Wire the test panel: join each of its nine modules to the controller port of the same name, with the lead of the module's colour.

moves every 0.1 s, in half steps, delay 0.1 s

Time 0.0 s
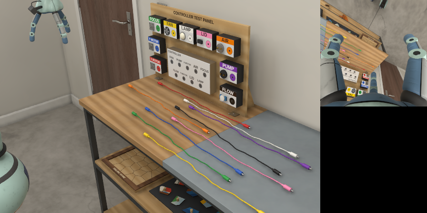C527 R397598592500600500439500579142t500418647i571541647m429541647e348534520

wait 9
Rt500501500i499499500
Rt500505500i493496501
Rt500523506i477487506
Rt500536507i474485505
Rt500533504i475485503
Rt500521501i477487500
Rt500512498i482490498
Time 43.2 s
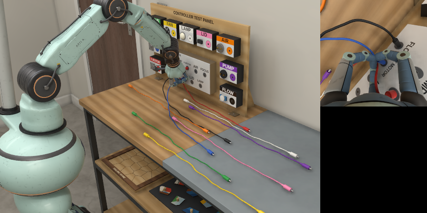C527 R510689675512587548559455566000t500499631i509506631m493503631e449578606

hold
R510498503t500513489i483489484m516492484
R508498502t500498497i494495494m504499494
R506498502t500485501i505502501m493505501
Rt500482502i508504502m490508502
R499498496t500482502i507506502
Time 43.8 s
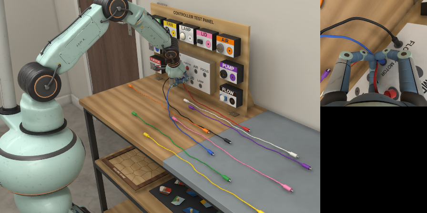C527 R511689675513587548559454566005t500492631i512505631m491504630e449577606

R496496492t500488501i506505501
R491488489t500498500i502501500
R486480483t500503500i499500500
R481460473498492499500
R477438466496482499500i499499500
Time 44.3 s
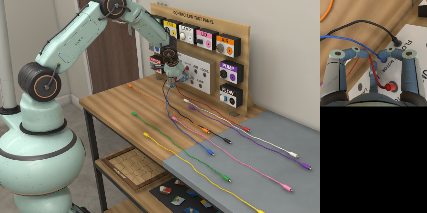C527 R508685672513587548559454567024t500480633i517510633m483510633e448574604

R485422468490464499500
R496416474484448497500
R512430474479436493500
R524452472480430492500
R532478464478426491500
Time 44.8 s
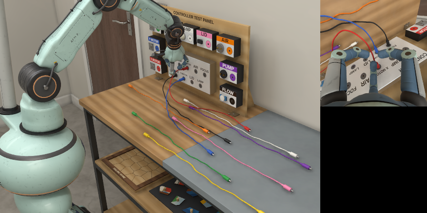C527 R507666663497592539522462590023t500481633i517509633m483510633e444566598

R536502459480428490500
R538518458481428488500
R536528459482428484500
R533536460484428483500
R533540460486428483500
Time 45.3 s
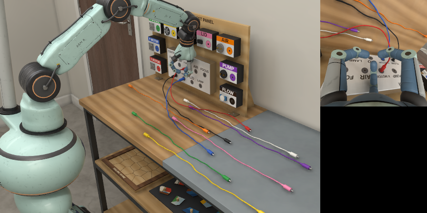C527 R516669651489598516455481587023t500481633i517509633m483510633e452576600

R533542460486430483500
R531544460487432481500
R524542470490448484500
R514540483495468490500
R507526492497484495500
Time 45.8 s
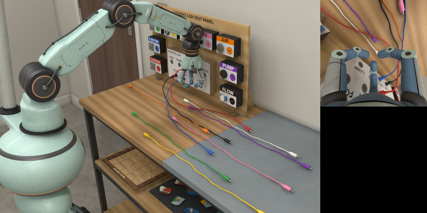C527 R524681641498600501412498548023t500481633i517509633m483510633e456582601

hold
R498502499
hold
hold
hold
R503498484500516500500
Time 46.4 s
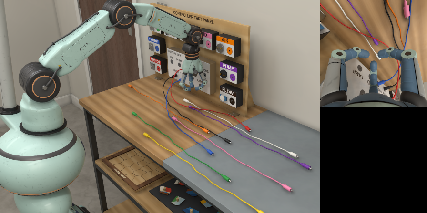C527 R524683641500600500410500545023t500481633i517509633m483510633e456583602

R504498466500536500500
R504498447500554500500
R506498435500566500500
R508496429500572500500
R508496429500572500500
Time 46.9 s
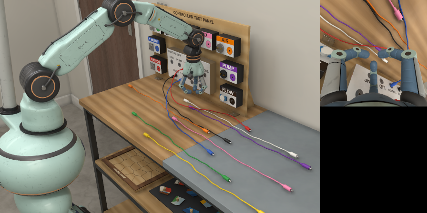C527 R525683632500600500428500570023t500481633i517509633m483510633e456579596

R506498428500570500500
R506496428500572500500
R506496428499572502500
R508498429499570502500
R508498429499572502500
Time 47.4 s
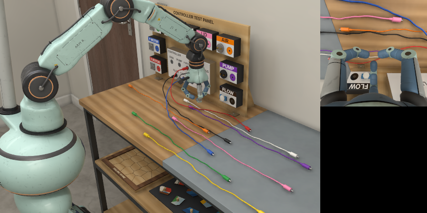C527 R527682610500600501495499600023t500481633i517509633m483510633e457573587

R507496431500572500500
R507496431498572499500
R506498428497572501500
R506498428499570502500
R506498428500572500500
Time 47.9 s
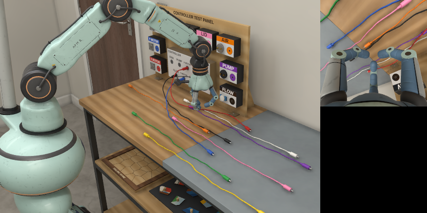C527 R528681593500600500554499584023t500481633i517509633m483510633e457570578

R508496429500572500500
R507496431500572500500
R507498431500570500500
R506498428499572502500
R506496428499572502500
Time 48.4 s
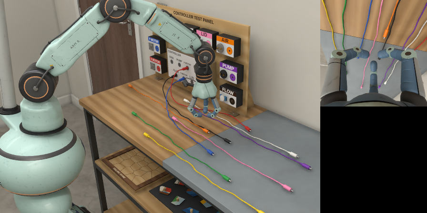C527 R530680572501600501597499525023t500481633i517509633m483510633e458569569

R507496431500570500500
R506500433498568499500
R506504435498566499500
R504514453500548500500
R502522473500528500500
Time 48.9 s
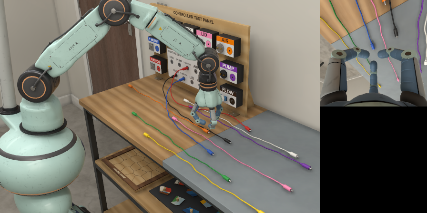C527 R532680554500600500594500466023t500481633i517509633m483510633e459569560

R502516488
R501504498500502500500
hold
hold
R494522505500502500500
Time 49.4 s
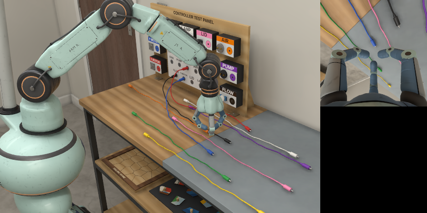C527 R532683549500600501586500449023t500481633i517509633m483510633e461571558

R491548508497504501500
R488572513497508501500
R485584514500508500500
R489576509
R497558503500502500500
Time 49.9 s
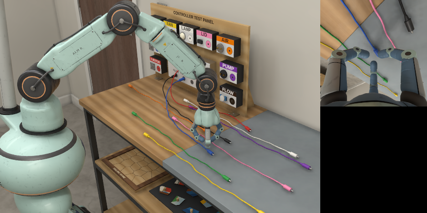C527 R529699552499600500583500444023t500481633i517509633m483510633e465577559

R500540500
R500526500
R500516500
R500508500
hold
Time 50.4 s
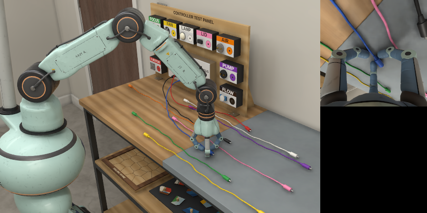C527 R529707552500600500583500444022t500481632i517509632m483510632e468583559

hold
R500504500500500500500t500504500i496498500m504498500
hold
Rt500504500i496498500m504498500
Rt500504501i496498501m504498501
Ri501501501m499500501
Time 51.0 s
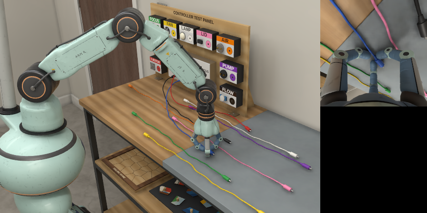C527 R529707552500600500583500444016t500484632i514508632m486508632e468583559

Rt500504500
Rt500504500
Rt500504500
Rt500504500
Rt500504500
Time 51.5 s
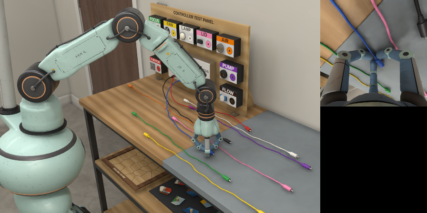C527 R529707552500600500583500444011t500491632i514508632m486508632e468583560

Rt500504500
Rt500504500
Rt500504500
Rt500501500m500500501
Rt500506495i490494494m510494494
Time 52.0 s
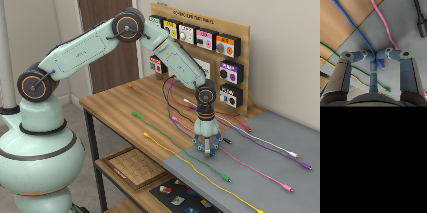C527 R529707552500600500583500444008t500496632i514508632m486508632e468583560

Rt500513489i481489485m518489485
Rt500517484i476486478m523487478
Rt500515488i480487482m518490484
Rt500511492i485489488m514492489
Ri486490489m513492490
